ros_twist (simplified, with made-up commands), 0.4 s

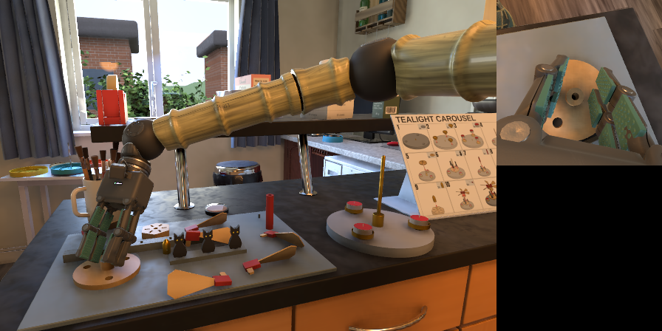R 852 -218 52, -15 62 -77, 97 25 1, 38. Base. Camera 390 101 311, 47 -86 -21, -88 -48 0

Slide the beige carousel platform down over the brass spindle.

twist: {linear: {x: 0.000, y: 0.000, z: -0.010}, angular: {x: 0.00, y: 0.00, z: 0.00}}
gripper: {position: 0.000}
cmd_vel: {linear: {x: 0.000, y: 0.000}, angular: {z: 0.000}}
